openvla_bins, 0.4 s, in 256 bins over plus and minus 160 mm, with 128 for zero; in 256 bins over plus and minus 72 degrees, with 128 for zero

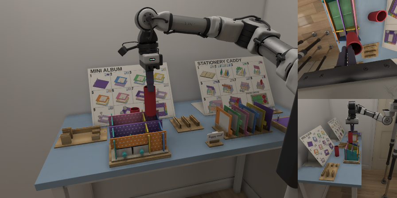R 5 -40 676, 6 94 35, -21 -33 92, 4. Base. Camera 443, -5 -94 -34

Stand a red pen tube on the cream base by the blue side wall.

128 140 135 128 128 128 1 128 128 128
